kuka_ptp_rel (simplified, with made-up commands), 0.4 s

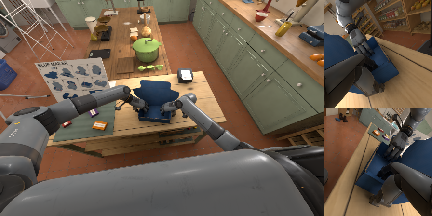R joints 6 26 -30 100 51 -62 -44, 471 -104 798, 1 2 -100, 34 94 2, 52, tips 17 13 124, 27 82 125, 6 81 125, -16 81 121. L joints 52 43 -75 80 107 -49 -73, 516 85 809, 0 -1 -100, 19 98 -1, 31, tips 18 -25 123, 26 -71 125, 6 -73 124, -15 -73 121. Torso joints 753. Head -8 59. Camera 114 -10 1493, 51 -7 -85, -14 -99 0

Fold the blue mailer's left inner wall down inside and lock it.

R: PTP_REL {A1 -0.02, A2 -0.01, A3 -0.02, A4 0.04, A5 -0.06, A6 -0.01, A7 0.05}
R: GRIP(54.3)
R: SET_index({index_x 0.0, index_y -0.1, index_z -1.0})
L: PTP_REL {A1 -1.15, A2 -0.08, A3 1.90, A4 -1.77, A5 2.33, A6 -1.27, A7 -3.51}
L: GRIP(18.3)
L: SET_thumb({thumb_x 0.1, thumb_y -6.4, thumb_z -1.3})
L: SET_index({index_x -1.2, index_y 5.2, index_z -1.6})
L: SET_middle({middle_x 0.0, middle_y 3.1, middle_z 0.1})
L: SET_ring({ring_x 0.1, ring_y 2.5, ring_z 0.1})
